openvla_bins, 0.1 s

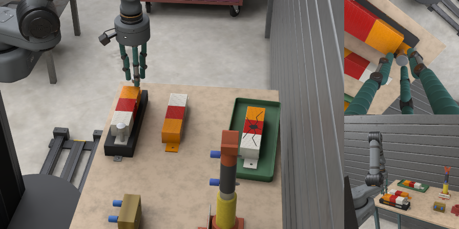R -110 -113 1738, 2 78 62, -94 -20 28, 34. Base. Camera 1084, -2 -79 -62

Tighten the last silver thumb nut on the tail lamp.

128 128 128 128 95 102 69 128 128 128
